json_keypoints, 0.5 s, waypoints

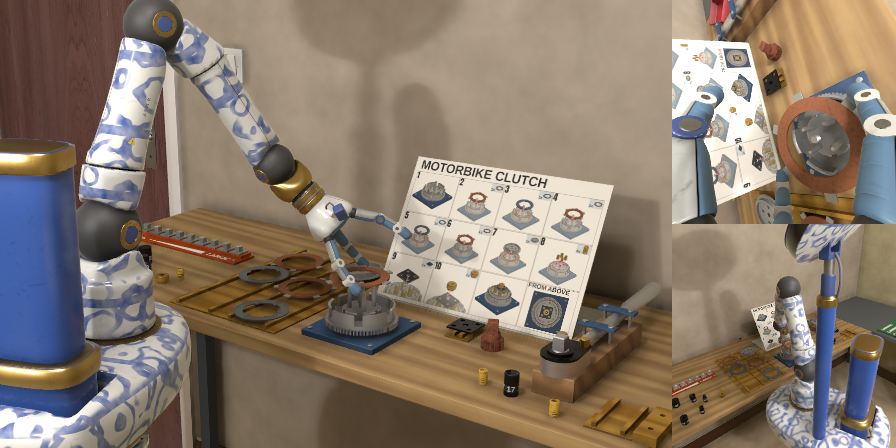R 338 -389 135, 10 -71 -70, -10 69 -72, 142, tips 0 -78 148, 71 38 146, -71 38 147. Base. Camera -1280 -765 693, 92 25 -28, 26 -96 0
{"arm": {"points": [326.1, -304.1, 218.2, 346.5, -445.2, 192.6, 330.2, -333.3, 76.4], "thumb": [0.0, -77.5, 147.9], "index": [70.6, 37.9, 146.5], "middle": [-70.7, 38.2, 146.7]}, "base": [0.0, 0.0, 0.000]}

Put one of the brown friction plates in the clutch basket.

{"arm": {"points": [329.6, -310.8, 204.3, 349.3, -446.0, 169.5, 333.7, -340.8, 66.6], "thumb": [0.0, -77.4, 148.0], "index": [63.4, 36.3, 148.8], "middle": [-63.9, 37.1, 148.7]}}
